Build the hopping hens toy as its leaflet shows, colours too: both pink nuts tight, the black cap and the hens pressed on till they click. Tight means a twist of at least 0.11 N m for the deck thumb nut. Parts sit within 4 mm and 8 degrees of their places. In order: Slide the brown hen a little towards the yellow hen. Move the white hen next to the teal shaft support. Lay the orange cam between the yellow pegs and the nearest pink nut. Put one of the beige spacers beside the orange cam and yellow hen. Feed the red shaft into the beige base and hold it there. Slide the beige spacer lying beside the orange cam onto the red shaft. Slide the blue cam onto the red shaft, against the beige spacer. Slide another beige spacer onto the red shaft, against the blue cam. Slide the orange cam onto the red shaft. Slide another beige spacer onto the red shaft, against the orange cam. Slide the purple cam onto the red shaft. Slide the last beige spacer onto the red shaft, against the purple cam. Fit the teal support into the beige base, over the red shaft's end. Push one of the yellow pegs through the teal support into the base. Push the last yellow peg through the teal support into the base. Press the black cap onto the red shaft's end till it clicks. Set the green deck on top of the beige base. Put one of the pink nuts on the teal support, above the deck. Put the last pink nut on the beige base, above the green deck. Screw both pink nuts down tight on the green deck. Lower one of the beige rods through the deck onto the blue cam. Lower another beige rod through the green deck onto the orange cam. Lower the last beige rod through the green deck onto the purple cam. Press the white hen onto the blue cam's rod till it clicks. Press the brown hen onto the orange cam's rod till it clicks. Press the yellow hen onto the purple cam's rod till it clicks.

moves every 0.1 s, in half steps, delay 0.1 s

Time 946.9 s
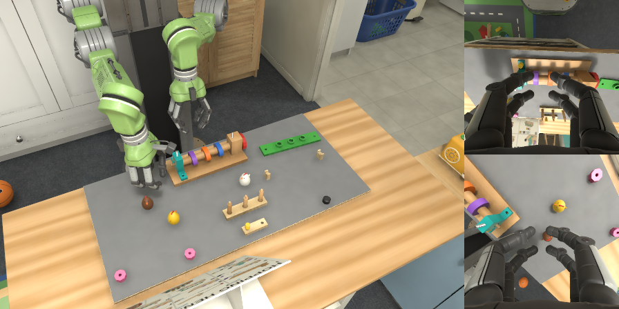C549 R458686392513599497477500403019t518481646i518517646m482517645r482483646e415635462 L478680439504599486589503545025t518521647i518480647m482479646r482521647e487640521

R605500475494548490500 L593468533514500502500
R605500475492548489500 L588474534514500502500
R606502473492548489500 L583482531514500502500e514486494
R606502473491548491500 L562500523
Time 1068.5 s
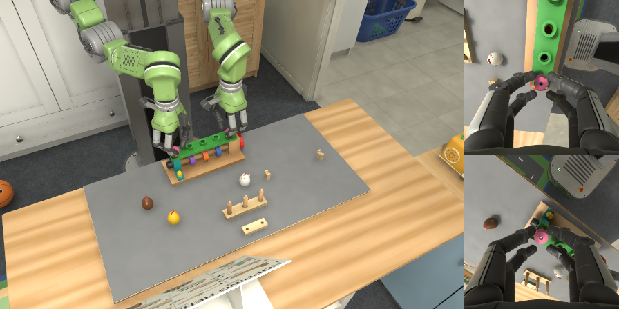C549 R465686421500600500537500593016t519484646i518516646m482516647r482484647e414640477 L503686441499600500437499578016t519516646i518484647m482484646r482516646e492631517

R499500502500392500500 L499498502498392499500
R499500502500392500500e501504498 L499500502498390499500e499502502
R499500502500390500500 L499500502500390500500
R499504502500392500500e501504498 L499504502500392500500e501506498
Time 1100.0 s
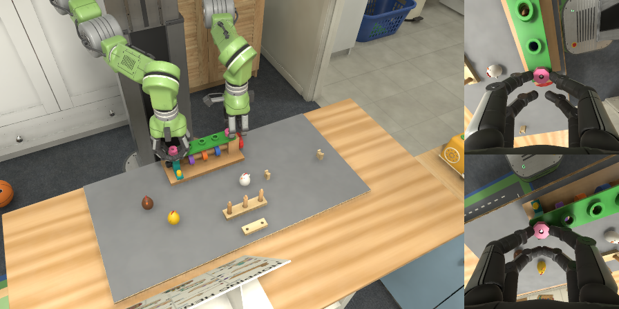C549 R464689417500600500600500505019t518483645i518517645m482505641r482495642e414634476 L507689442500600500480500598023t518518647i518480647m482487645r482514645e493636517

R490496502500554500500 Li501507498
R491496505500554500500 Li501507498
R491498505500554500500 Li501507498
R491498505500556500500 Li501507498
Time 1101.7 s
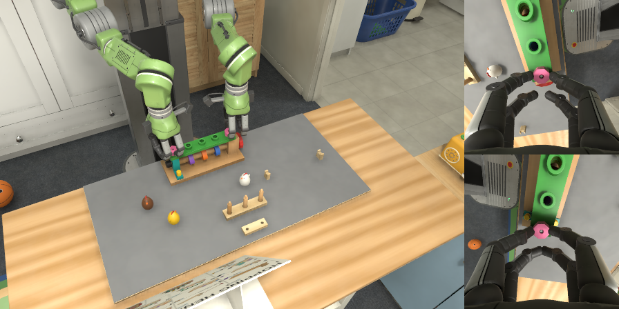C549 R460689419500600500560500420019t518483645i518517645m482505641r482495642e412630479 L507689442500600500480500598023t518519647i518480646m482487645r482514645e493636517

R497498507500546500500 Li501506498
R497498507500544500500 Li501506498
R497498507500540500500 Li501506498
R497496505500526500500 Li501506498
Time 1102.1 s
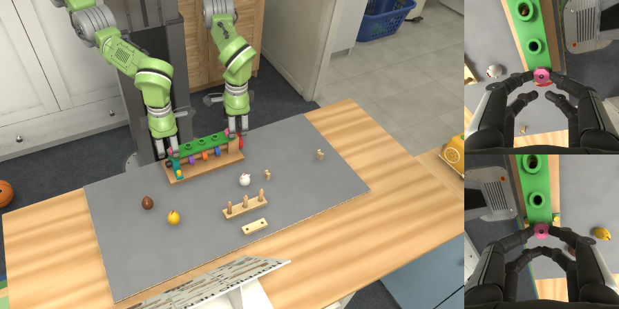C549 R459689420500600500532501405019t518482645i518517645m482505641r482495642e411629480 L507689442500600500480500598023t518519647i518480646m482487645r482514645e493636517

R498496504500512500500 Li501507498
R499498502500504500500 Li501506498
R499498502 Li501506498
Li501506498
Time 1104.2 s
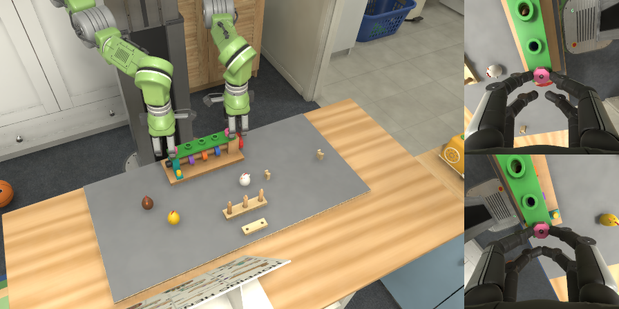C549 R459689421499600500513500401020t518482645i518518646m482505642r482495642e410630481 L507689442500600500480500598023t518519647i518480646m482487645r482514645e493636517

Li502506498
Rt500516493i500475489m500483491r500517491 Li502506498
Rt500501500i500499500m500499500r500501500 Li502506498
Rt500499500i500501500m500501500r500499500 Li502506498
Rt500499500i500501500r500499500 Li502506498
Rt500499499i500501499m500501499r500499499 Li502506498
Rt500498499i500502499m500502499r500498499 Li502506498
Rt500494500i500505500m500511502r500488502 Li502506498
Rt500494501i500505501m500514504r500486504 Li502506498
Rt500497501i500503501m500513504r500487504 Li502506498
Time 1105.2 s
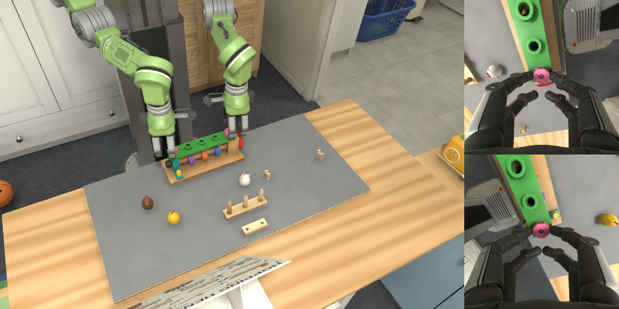C549 R459689421499600500513500401028t518477645i518522646m482510642r482490642e410630481 L507689442500600500480500598023t518519647i518480646m482487645r482514645e493636517

Rt500500501m500508503r500492503 Li502506498
Rm500505501r500495501 Li502506498
Li502506498
Li502506499
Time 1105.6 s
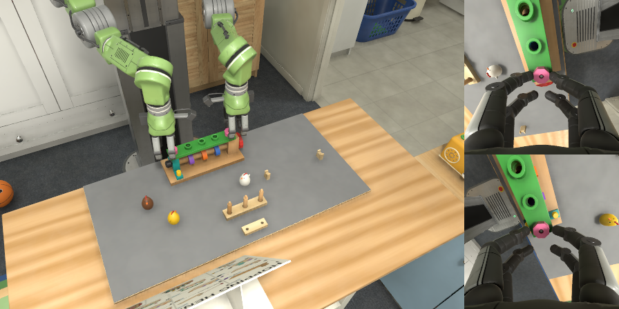C549 R459689421499600500513500401034t518475647i518525646m482523646r482477647e410630481 L507689442500600500480500598023t518519647i518480646m482487645r482514645e493636517

Rr500499500 Li502506499
R501496503 Li502506498
R501492503 Li502506498
R499486502 Li502506498
R499482502 Li502506498
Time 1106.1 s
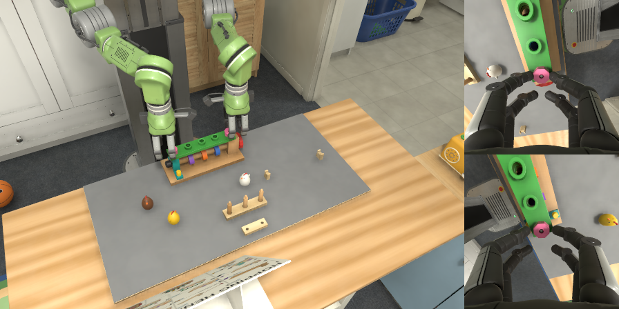C549 R459688421499600500513500401034t518475647i518525646m482525646r482475647e410630480 L507689442500600500480500598023t518519647i518480646m482487645r482514645e493636517

R497482501 Li502506498
R500486500 Li502506498
R499492502 Li502506498
Li502506498
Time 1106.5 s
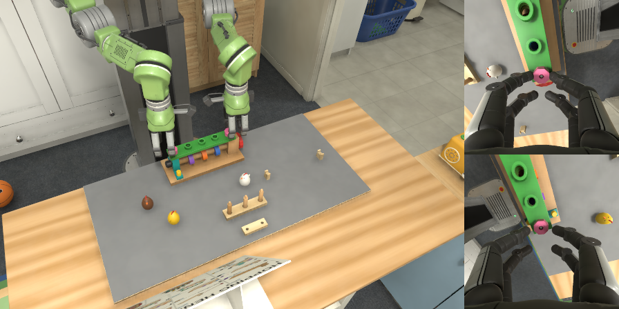C549 R459685421500600500513500401034t518475647i518525646m482525646r482475647e410630480 L507689442500600500480500598023t518519647i518480646m482487645r482514645e493636517

Li502506498
Li502506498
Li502506498
Li502506498
Li502506498
R499500502 L499500502i502506498
Li502506498
Li502506499
Li502506499
Li502506499
R499500502500498500500 Li502506498
R498500499500486500500 Li502506498
R500500496500470500500 Li502506498
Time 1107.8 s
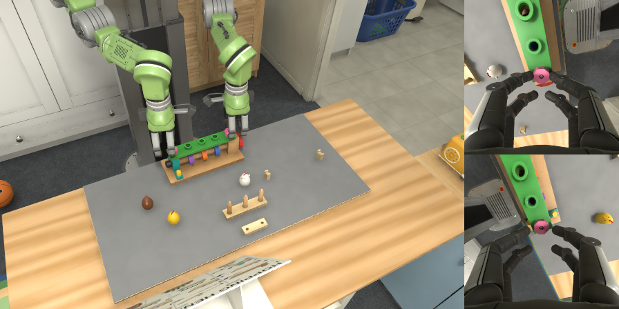C549 R459685421499600500514500401034t518475647i518525646m482525646r482475647e410630480 L507689442500600500480500598023t518519647i518480646m482487645r482514645e493636517

R501500494500456500500 Li502506498
R503502495501446498500 Li502506498
R503502495501442498500 Li502506498
R503502495500442500500 Li502506498
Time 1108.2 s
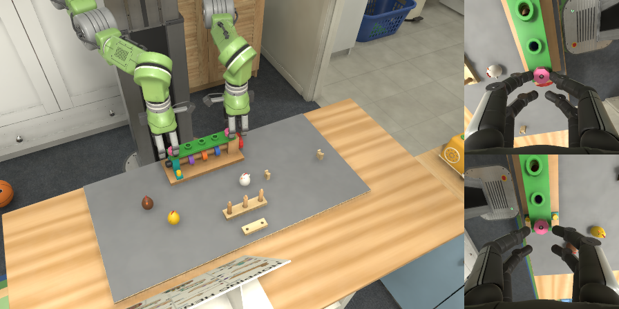C549 R459685420500600500542501409034t518475647i518525646m482525646r482475647e411631479 L507689442500600500480500598023t518519647i518480646m482487645r482514645e493636517

R503502495498446499500 Li502506498
R504504497498452499500 Li502506499
R504504497500466500500 Li502506499
R501506498500478500500 Li502506499
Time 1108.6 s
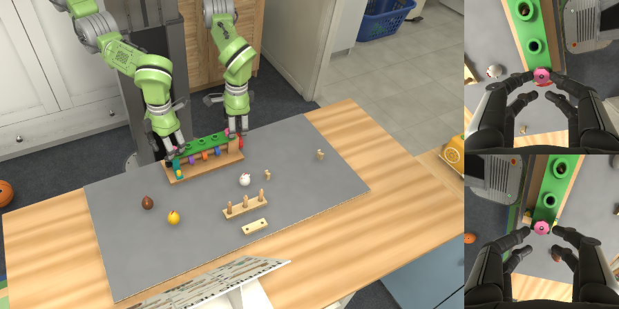C549 R460686419500600500573500432034t518475647i518525646m482525646r482475647e412633478 L507689442500600500480500598023t518519647i518480646m482487645r482514645e493636517

R500510500500490500500 Li502506498
R499514502500496500500 Li502506498
Li502506498
R499504502 Li502506498
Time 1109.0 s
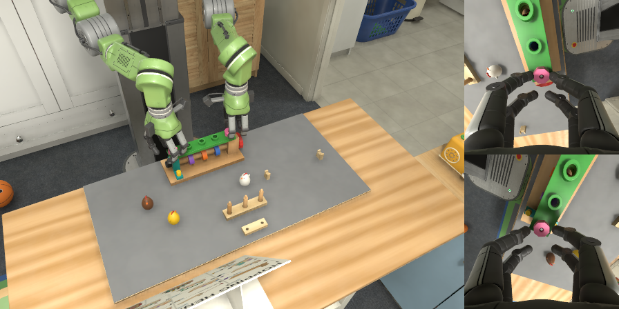C549 R461689418500600500580500440034t518475647i518525646m482525646r482475647e412635478 L507689442500600500480500598023t518519647i518480646m482487645r482514645e493636517

Li502506498
Li502506498
Li502506498
Li502506498
Rt500503500i500498500m500498500r500503500 Li502506498
Rt500509500i500492500m500492500r500508500 Li502506499
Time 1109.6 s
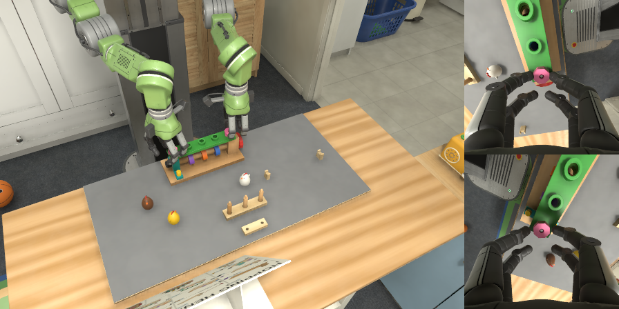C549 R461689418500600500580500440034t518475647i518525646m482525646r482475647e412635478 L507689442500600500480500598023t518519647i518480646m482487645r482514645e493636517

Rt500503499i500496499m500496499r500504499 Li502506499
Rt500513495i500480493m500481493r500520493 Li502506499
Rt500501500i500501500m500498500r500503500 Li502506498
Rt500498501m500499502r500501502 Li502506498
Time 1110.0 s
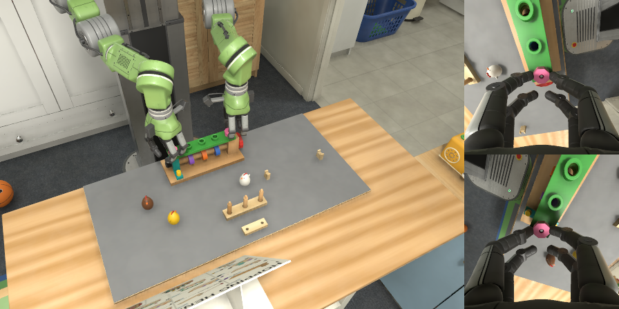C549 R461689418500600500580500440022t518481645i518519646m482513643r482488644e412635478 L507689442500600500480500598023t518519647i518480647m482487645r482514645e493636517

Rt500501500i500498500m500504503r500496502 Li502506498
Rt500514494i500478492m500483493r500517492 Li502506498
Rt500527487i500462480m500466480r500535479 Li502506498
Rt500532483i500456472m500462474r500538474 Li502506498
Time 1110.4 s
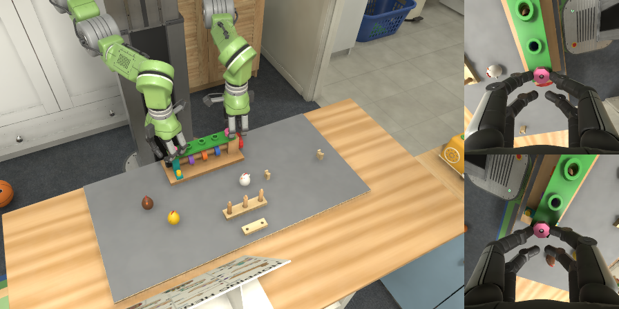C549 R461689418500600500580500440021t518482646i518518646m482507643r482494642e412635478 L507689442500600500480500598023t518519647i518480646m482487645r482514645e493636517

Rt500531483m500469478r500530478 Li502506498
Rt500531483i500456472r500530479 Li502506499
Li502506499
Li502506498
Li502506498
R499498502500504500500 Li502506498
R496498505500522500500e499504502 Li502506498
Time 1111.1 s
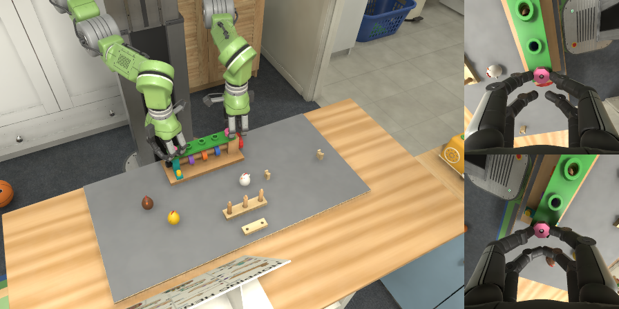C549 R461689418500600500580500440019t518483645i518518646m482506642r482496641e412635478 L507689442500600500480500598023t518519647i518480646m482487645r482514645e493636517

R495498506500542500500 Li502506498
R494498508500552500500 Li502506498
R494498508500548500500 Li502506499
R497498505500532500500 Li502506499
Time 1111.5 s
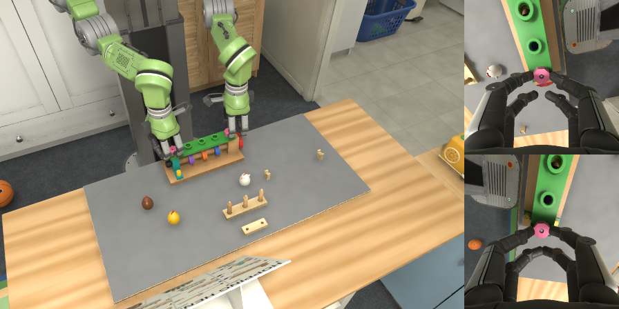C549 R460689419500600500559500419019t518483645i518518646m482506642r482496641e412635479 L507689442500600500480500598023t518519647i518480646m482487645r482514645e493636517

R498498504500516500500 Li502506498
Li502506498
Li502506498
Li502506498
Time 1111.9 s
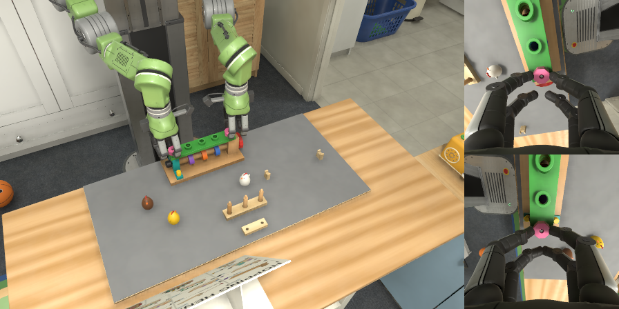C549 R459689420500600500550500413019t518483646i518518646m482506642r482496641e411634479 L507689442500600500480500598023t518519647i518480646m482487645r482514645e493636517

Li502506498
R499498502500502500500 Li502506498
R498498504500518500500 Li502506498
R497498507500536500500 Li502506499
R496498509498546499500 Li502506499
R496498509498546499500 Li502506499
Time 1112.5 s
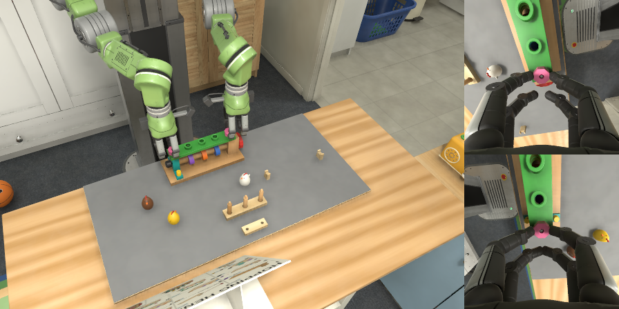C549 R459689420500600500535500406019t518483646i518518646m482506642r482496641e411633480 L507689442500600500480500598023t518519647i518480646m482487645r482514645e493636517

R498498508500544500500 Li502506498
R498498508500540500500 Li502506498
R497498505500526500500 Li502506498
R499498502500512500500 Li502506498
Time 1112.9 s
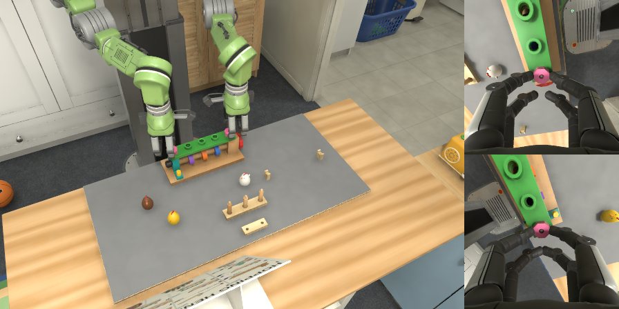C549 R459689422500600500505500400019t518483646i518518646m482506642r482496641e410631481 L507689442500600500480500598023t518519647i518480646m482487645r482514645e493636517

R499498502 Li502506498
R499498502500502500500 Li502506498
Li502506498
Li502506498
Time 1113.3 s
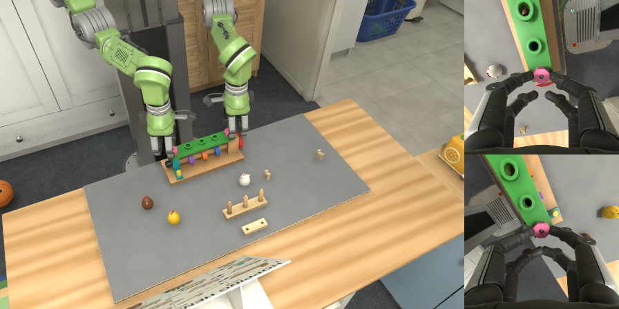C549 R459689422500600500502500400019t518483646i518518646m482506642r482496641e410631481 L507689442500600500480500598023t518519647i518480646m482487645r482514645e493636517

R499498502500504500500 Li502506499
R499498506500526500500 Li502506499
R500498509500548500500 Li502506498
R500498509500558500500 Li502506498
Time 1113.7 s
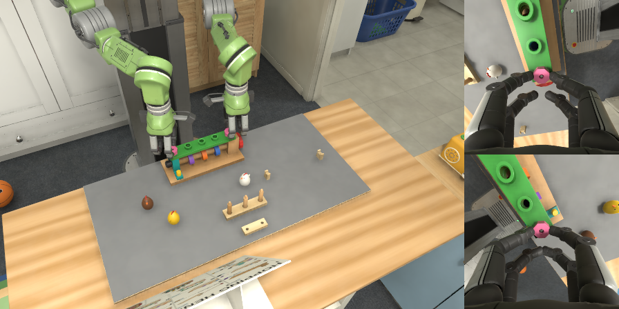C549 R459689422500600500490500400019t518483646i518518646m482506642r482496641e410631481 L507689442500600500480500598023t518519647i518480647m482487645r482514645e493636517

R502498510498556499500 Li502506498
R501498507498538499500 Li502506498
R500498504500520500500 Li502506498
Li502506498
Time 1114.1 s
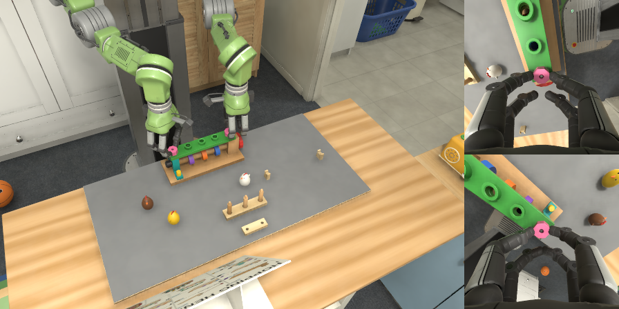C549 R459689424500600500459500409019t518483646i518518646m482506642r482496641e409631482 L507689442500600500480500598023t518519647i518480646m482487645r482514645e493636517

Li502506498
Re501546498 Li502506499
Li502506499
R499498502500504500500 Li502506499
R500498504500524500500 Li502506498
R501498507498542499500 Li502506498
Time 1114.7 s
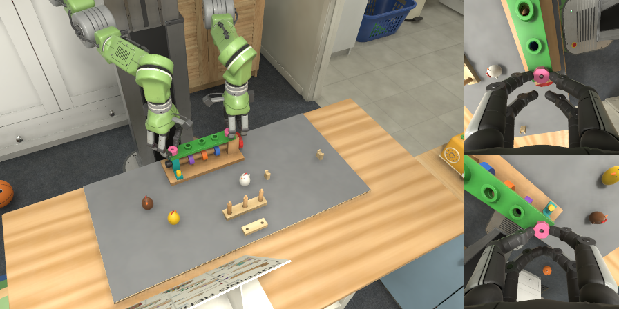C549 R459689424500600500457500410019t518483646i518518646m482506642r482496641e409631482 L507689442500600500480500598023t518519647i518480647m482487645r482514645e493636517

R502498505498538499500 Li502506498
R501498503500520500500 Li502506498
R499498502 Li502506498
Li502506498
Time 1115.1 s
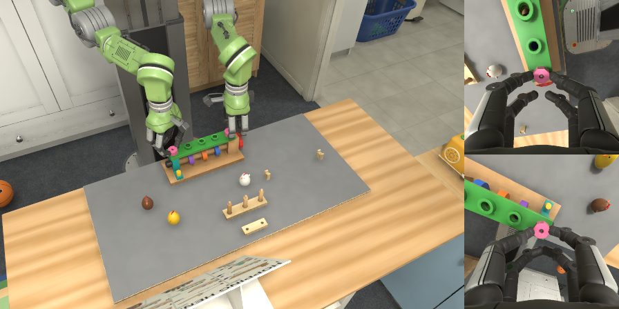C549 R460689425500600500438500421019t517483646i518518646m482506642r482496641e409631482 L507689442500600500480500598023t518519647i518480646m482487645r482514645e493636517

Ri499456471 Li502506498
Ri499456471 Li502506498
Rt501524489i499465481m500475485r500524485 Lt500497499i502504499
Rt500509497i500487496m500491496r500509496 Lt500499500i501502500
Rt500499500i500500501m500501500r500500501 Lt500501500i500499500
Rt500499500i500501500r500499500 Lt500502500i500499500m500498500r500502500
Rt500499499i500501499m500501499r500499499 Lt500502500i500498500m500497500r500503500
Rt500499499i500502499m500501499r500498499 Lt500503500i500498500m500496500r500504500
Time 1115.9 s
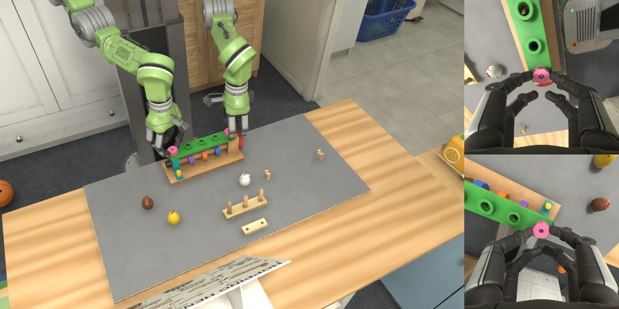C549 R460689425500600500438500422023t517480646i518519647m482508643r482495643e409631482 L507689442500600500480500598025t518520647i518479647m482487645r482514645e493636517

Rt500495500i500505500m500507501r500492501 Lt500505500i500495500m500492501r500507501
Rt501493500i500506500m500512503r500486503 Lt500504500i500496500m500492501r500507501
R499498502t501495501i500504501m500513504r500485504 Li500498500m500493501r500506501
Rt501499501m500510503r500489503 Lr500504501
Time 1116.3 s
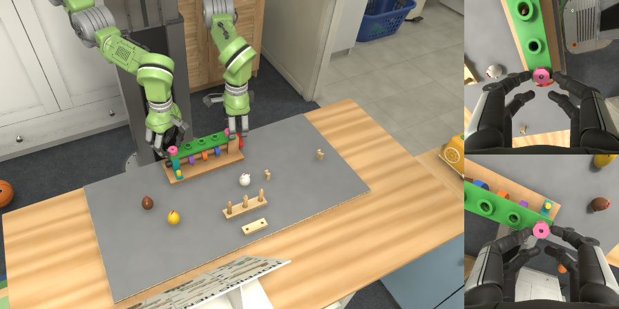C549 R460689425500600500438500422032t517475646i518523646m482514643r482488643e409631482 L507689442500600500481500598034t518525647i518475647m482480646r482521646e493637517

Rr500493502
Rm500503501
Rt500501500 Lr500501500
hold
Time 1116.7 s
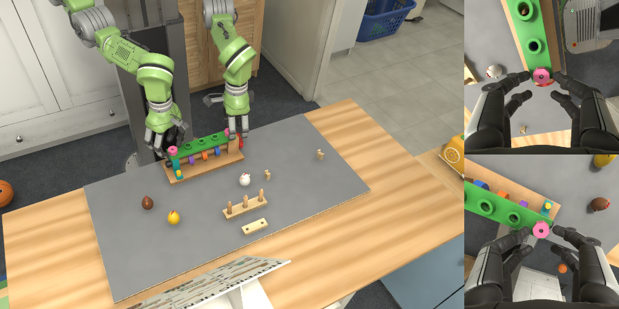C549 R460689425500600500438500422035t518475647i518525647m482524647r482476646e409631482 L507689442500600500481500598035t518525647i518474647m482476646r482525647e493636517

Rm500501500
R499494502 L499494502
R499488502 L499490502m500499501
R499484502 L499484502
R499482502 L498482504m500499500
R499486502 L499484502
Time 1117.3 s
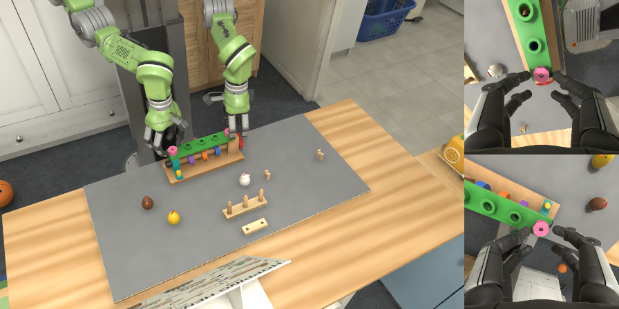C549 R460687425500600500438500422035t518475647i518525647m482525647r482476646e409631482 L507687442500600500481500598035t518525647i518474647m482475647r482525647e493636517

R499490502 L499490502
R499494502
hold
L499498502
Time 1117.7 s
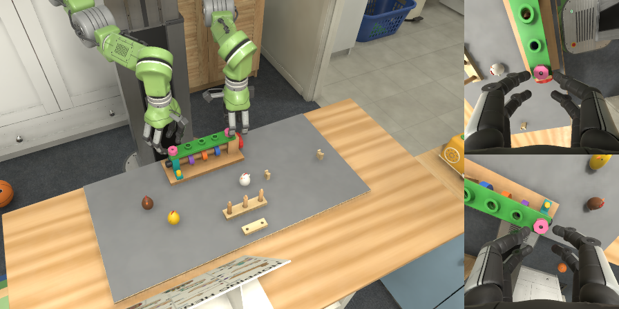C549 R460685425500600500438500422035t518475647i518525647m482525647r482476646e409631482 L507685442500600500481500598035t518525647i518474647m482475646r482525647e493635517

hold
R498496499 L500496500t500496500i500503500m500502500r500497500
R493484488 L507482486t500495500i500505500m500505500r500495500
R487470472 L516468468i500505500
R476472444 L529470441t500496499i500505499m500505499r500495499
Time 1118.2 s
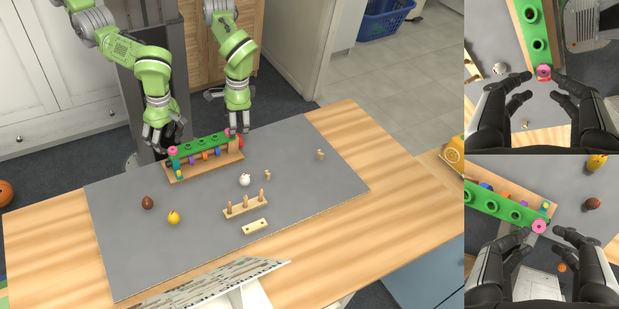C549 R459683423500600500438500422035t518475647i518525647m482525647r482476646e410631482 L508683440500600500480500598028t518521647i518478647m482478646r482522647e493634516

R468484423 L540482422t500489496i500515495m500514495r500485495
R466498415 L546490409t500500499i500501500m500501500r500500501
R469510425 L545496406t500503501i500497501r500503501
R478520449498500499500 L545498406
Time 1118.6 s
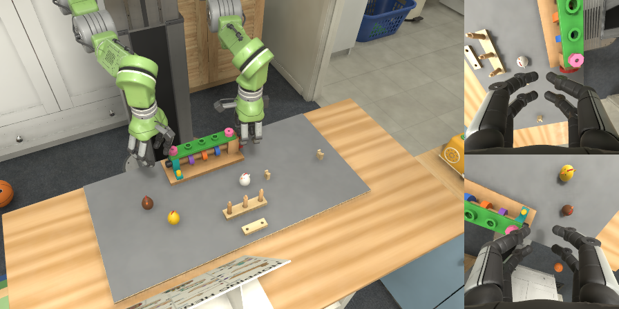C549 R453681407500600501438501422035t518475647i518525647m482525647r482476646e413629473 L517680424500600502481498598015t518516645i518485645m482485645r482515645e498629500

R485524475 L545498411m500497501
R493516492 L544506413
L540520417
L531544435
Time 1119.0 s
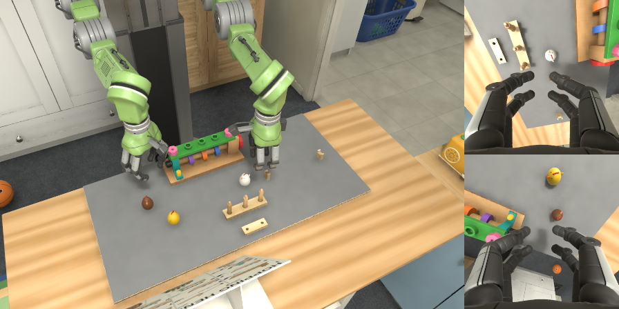C549 R450685402500600500438500422035t518475647i518525647m482525647r482476646e413631469 L526681404500600502480498598024t518520647i518480646m482481646r482519646e504622480

L523562456
L513562477
L504544491
L499526502496500500500
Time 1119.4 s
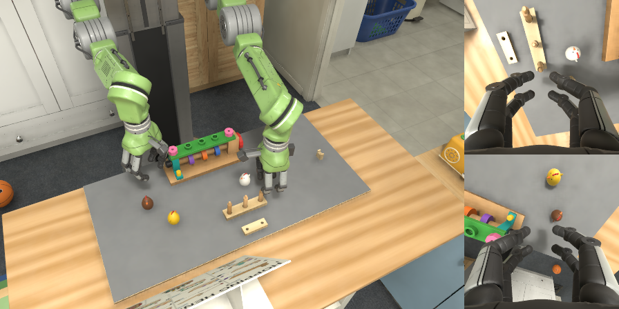C549 R450685401500600500438500422035t518475647i518525647m482525647r482476646e413631469 L530692396500600502480498598024t518520647i518480646m482481646r482520646e509620469

L498510504
hold
hold
hold
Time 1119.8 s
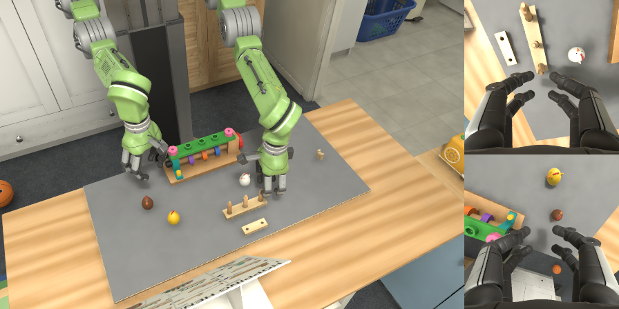C549 R450685402500600500438500422035t518475647i518525647m482525647r482476646e413631469 L530695396500600500480500598024t518520647i518480646m482481646r482520646e509622469

L499518502
L499532502
L500532504
L501522503
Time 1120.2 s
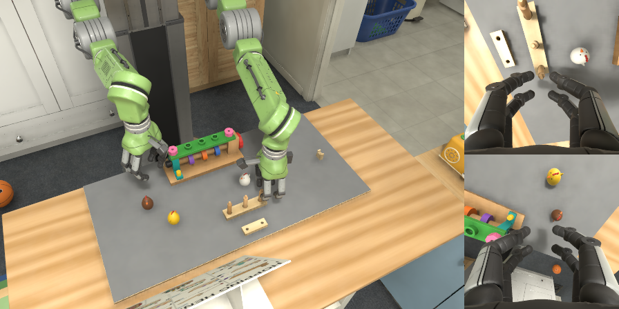C549 R450685402500600500438500422035t518475647i518525647m482525647r482476646e413631469 L530699395499600500480500598024t518520647i518480646m482481646r482520646e509622469

L499512502498502499500
L498504504
hold
hold
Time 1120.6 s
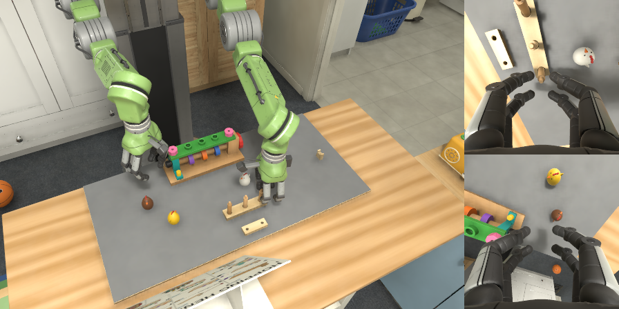C549 R450685402500600500438500422035t518475647i518525647m482525647r482476646e413631469 L530702396500600500481500598024t518520647i518480646m482481646r482520646e509624469

L499498502
hold
hold
Lt500497500i500502500m500502500r500498500
Lt500495500i500504500m500504500r500496500
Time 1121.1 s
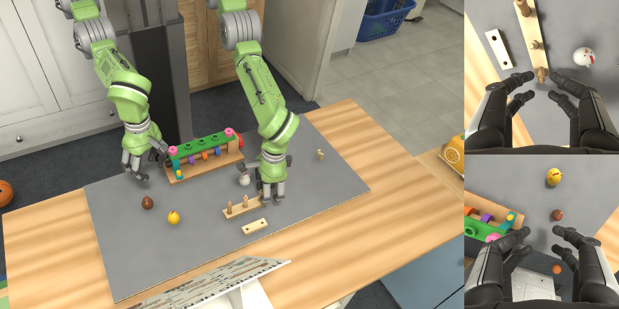C549 R450685402500600500438500422035t518475647i518525647m482525647r482476646e413631469 L530702395500600500481500598024t518520647i518480646m482481646r482519646e509624469

Lt500495500r500496500
Lt500495500i500504500m500504500r500496500
Lt500495500i500504500m500504500r500496500
Lt500495500i500504500m500504500r500496500
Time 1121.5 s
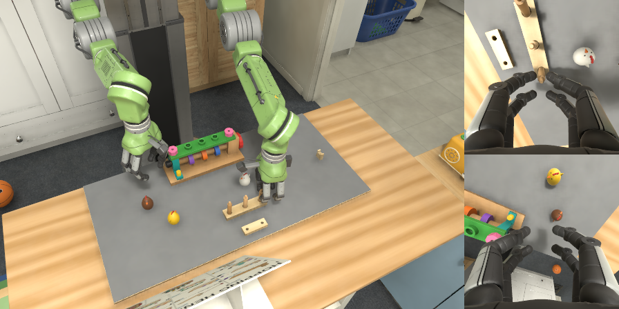C549 R450685402500600500438500422035t518475647i518525647m482525647r482476646e413631469 L530702395500600500481500598013t518513647i518484646m482485646r482515646e509624469

Lt500495500i500504500m500504500r500496500
Lt500501500i500499500m500504500r500496500
Lm500504500r500496500
Lt500501499m500504500r500495500
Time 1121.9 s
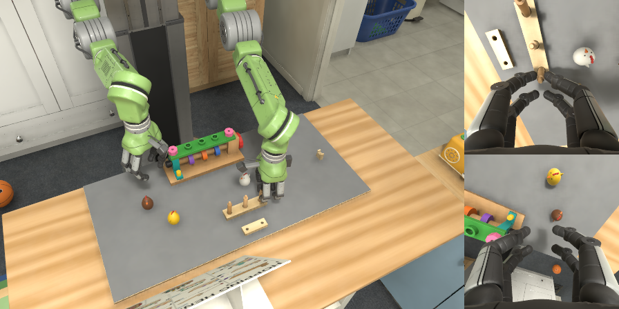C549 R450685402500600500438500422035t518475647i518525647m482525647r482476646e413631469 L530702395500600500481500598011t518512647i518485647m482489646r482511646e509624469

Lm500504500r500495500
Lm500505500r500495500
Lt500498500i500504499m500503499r500497499
Lt500494498i500509497m500508496r500493496
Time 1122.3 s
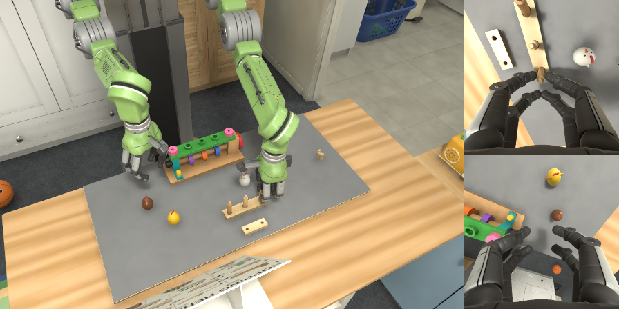C549 R450685402500600500438500422035t518475647i518525647m482525647r482476646e413631469 L530702395500600500481500598012t518512646i518485647m482493647r482507647e509624469

Lt500496500i500505500m500503499r500497499
Lt500498499i500503499m500504498r500495498
Lt500495498i500508497m500509496r500490496
Li500509496m500510496
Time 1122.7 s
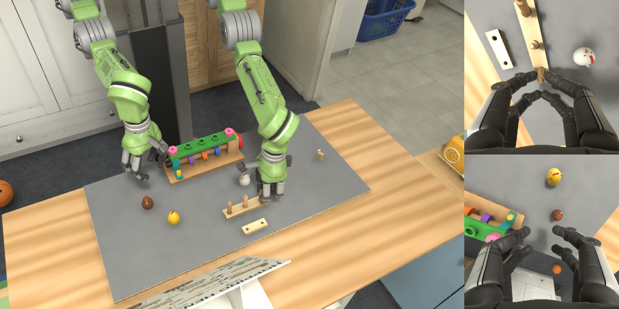C549 R450685402500600500438500422035t518475647i518525647m482525647r482476646e413631469 L530702395500600500481500598009t518511647i518486647m482493646r482506647e509624469

Lt500494498m500510496r500489496
Lt500494497
Lm500510496
hold
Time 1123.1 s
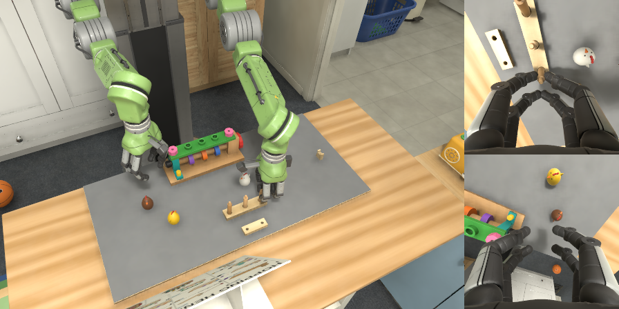C549 R450685402500600500438500422035t518475647i518525647m482525647r482476646e413631469 L530702395500600500481500598008t518510646i518487646m482494647r482505647e509624469

hold
L500482504
L497466505
L487456518500512500500
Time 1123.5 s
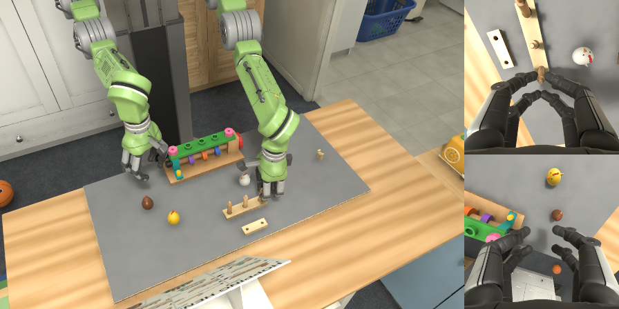C549 R450685402500600500438500422035t518475647i518525647m482525647r482476646e413631469 L530700395500600500481500598008t518510646i518487646m482494647r482505647e509623469

L472452535500526500500
L453452555500542500500
L438454570503554499500
L430456577503560499500
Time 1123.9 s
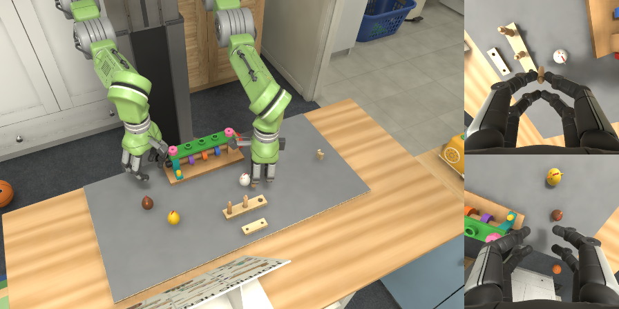C549 R450685402500600500438500422035t518475647i518525647m482525647r482476646e413631469 L523690403500600499503501600008t518510646i518487646m482494647r482505647e505627477

L430456577503560499500
L431458575504560500500
L429458574504560502500e469510560
L431462574504560502500
